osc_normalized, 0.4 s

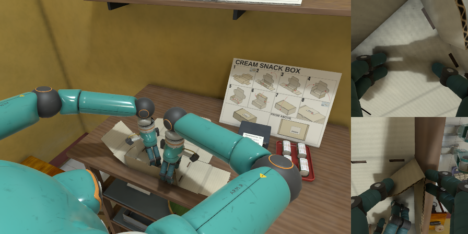R 445 -80 56, 0 10 -99, -100 2 0, 46, tips 0 -33 145, 12 31 147, -12 31 147. L 507 46 15, -1 0 -100, 66 75 -1, 66, tips 0 42 141, 12 -41 143, -12 -41 142. Base. Camera -14 -330 676, 72 36 -59, 42 -91 -4

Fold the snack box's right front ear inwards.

[0.007, -0.001, -0.004, 0.000, 0.000, 0.000, 0.27, 0.000, 0.000, 0.000, 0.000, 0.000, 0.000, 0.000, 0.000, 0.000, 0.000, 0.000, 0.000, 0.000, 0.000, 0.000, -0.10, 0.000, 0.002, 0.008, 0.000, -0.006, -0.001, 0.000, 0.000, 0.000, 0.000, 0.000, 0.000]
